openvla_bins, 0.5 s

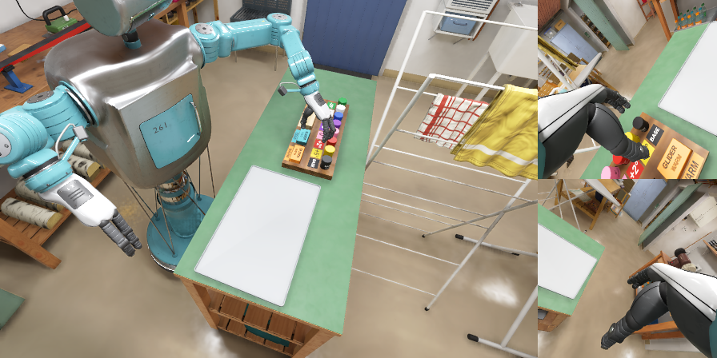R -303 100 531, -5 63 78, 81 48 -34, 96, tips 15 -12 123, 21 106 124, 4 106 125. L 158 -163 935, -5 63 77, -76 -53 38, 78, tips 15 0 124, 24 -93 125, 6 -93 125. Base. Camera 797, 4 -63 -78

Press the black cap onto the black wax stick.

done
